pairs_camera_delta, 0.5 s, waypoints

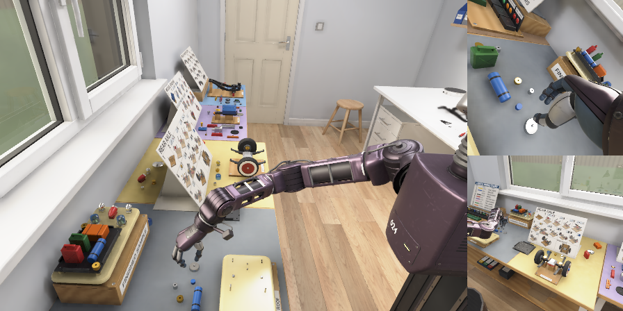R -125 301 801, -3 86 50, -92 17 -35, 26, tips 12 20 105, 20 58 105, 5 59 105, -8 34 56, -18 33 50. Base. Camera 734, 3 -86 -50

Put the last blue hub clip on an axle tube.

position x=+8 y=+52 z=+2 rotation rx=-0.1 ry=+0.3 rz=+0.2 grip=-1 thumb thumb_x=+0 thumb_y=+0 thumb_z=+0 index index_x=+0 index_y=+0 index_z=+0 middle middle_x=+0 middle_y=+0 middle_z=+0 ring ring_x=+0 ring_y=-1 ring_z=+0 little little_x=+1 little_y=-1 little_z=+0 | base forward=+0 left=+0 turn_left=+0.0
